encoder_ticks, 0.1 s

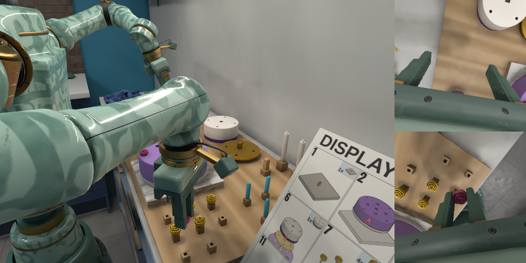R joints 72 83 -74 129 -130 102 -126, 347 -365 102, 1 0 -100, -64 -77 -1, 21. L joints 123 46 -115 127 -124 87 -119, 446 190 192, 34 3 -94, 9 -100 0, 91. Torso joints 341. Base. Camera 256 -721 431, 29 87 -40, 95 -32 -1
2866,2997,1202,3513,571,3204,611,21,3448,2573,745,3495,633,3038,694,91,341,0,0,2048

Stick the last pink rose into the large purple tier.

2911,2915,1226,3527,550,3309,647,0,3448,2574,745,3495,633,3038,694,91,341,0,0,2048
